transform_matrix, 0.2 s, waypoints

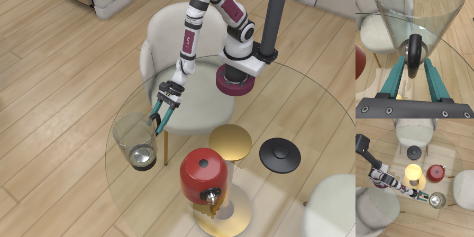R 448 -68 120, 77 -4 -64, -6 -100 -1, 40. Camera 864 451 1030, -43 -41 -80, -62 78 -7
matrix: 0.640 -0.058 0.766 0.448 -0.043 -0.998 -0.041 -0.068 0.767 -0.007 -0.641 0.120; gripper: 0.040

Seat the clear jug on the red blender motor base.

matrix: 0.639 -0.057 0.767 0.459 -0.044 -0.998 -0.038 -0.069 0.768 -0.009 -0.640 0.108
